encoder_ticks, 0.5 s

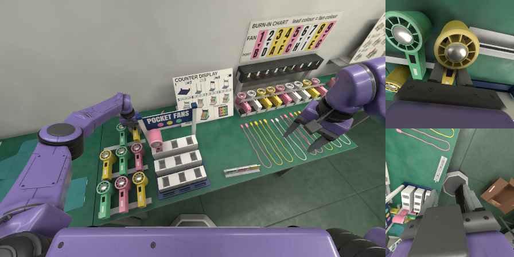R joints 114 87 87 130 55 134 -140, 359 -330 373, -1 0 -100, -71 -71 0, 64. L joints 79 29 67 41 85 86 -1, 603 326 61, -15 -4 -99, 26 -96 0, 30. Torso joints 834. Base. Head 0 54. Camera 124 0 760, 58 0 -81, 0 -100 0
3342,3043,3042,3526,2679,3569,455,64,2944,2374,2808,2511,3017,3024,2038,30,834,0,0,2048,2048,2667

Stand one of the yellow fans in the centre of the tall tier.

3342,3044,3042,3527,2678,3569,455,64,3165,2509,2796,2817,2936,3051,2171,0,834,0,0,2048,2048,2666
